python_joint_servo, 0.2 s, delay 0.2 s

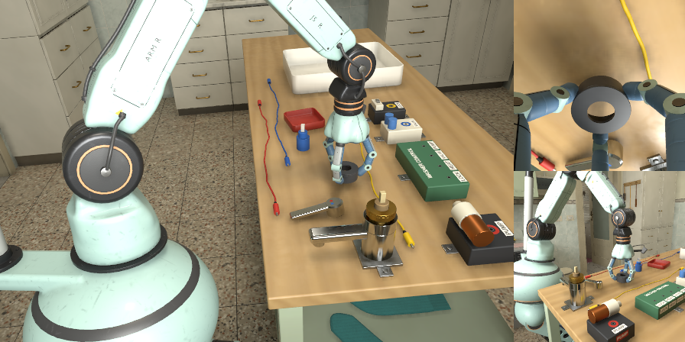R joints 61 28 106 12 42 75, 218 -419 37, 0 1 -100, -81 -58 0, 50, tips 0 -32 145, 29 18 146, -28 17 146. Torso joints 246. Base. Camera -596 -329 562, 84 11 -54, 9 -99 -7
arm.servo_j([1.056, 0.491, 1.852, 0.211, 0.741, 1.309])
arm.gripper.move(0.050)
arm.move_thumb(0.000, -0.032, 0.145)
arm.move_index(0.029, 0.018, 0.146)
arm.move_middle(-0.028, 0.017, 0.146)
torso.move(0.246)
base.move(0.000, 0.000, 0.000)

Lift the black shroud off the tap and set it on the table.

arm.servo_j([1.051, 0.529, 1.862, 0.224, 0.689, 1.296])
arm.gripper.move(0.019)
arm.move_thumb(0.000, -0.029, 0.144)
arm.move_index(0.025, 0.016, 0.145)
arm.move_middle(-0.024, 0.014, 0.145)
